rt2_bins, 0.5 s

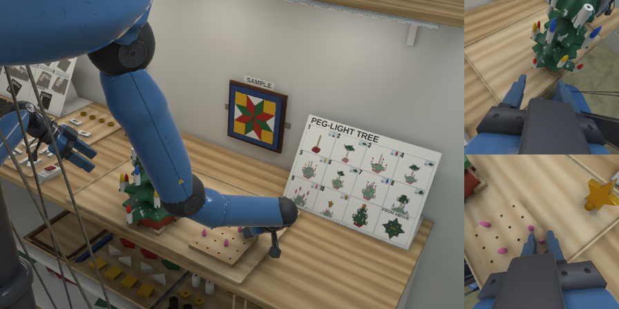R 485 -343 39, 42 49 -77, 76 -65 0, 25. L 407 141 198, 36 -62 -70, -86 -50 0, 62. Base. Camera -604 -678 989, 80 30 -52, 37 -93 4

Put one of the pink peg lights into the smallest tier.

0 128 128 131 128 128 128 255 128 128 128 128 128 128 87 128 128 128
